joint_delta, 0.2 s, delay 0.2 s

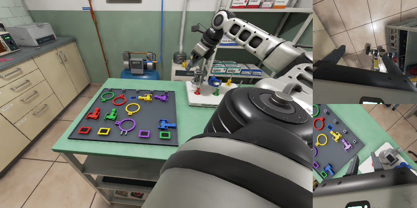R joints 96 113 -79 90 97 -82 -22, 287 -636 1037, 44 -1 -90, -2 -100 0, 36. L joints -30 124 32 98 119 -84 25, 420 358 1069, 0 0 -100, 0 -100 0, 110. Torso joints 398. Base. Head -55 40. Camera 89 -70 1281, 44 -63 -64, -82 -57 0

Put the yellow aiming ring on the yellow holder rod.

R525449470495568458318500 B500500500
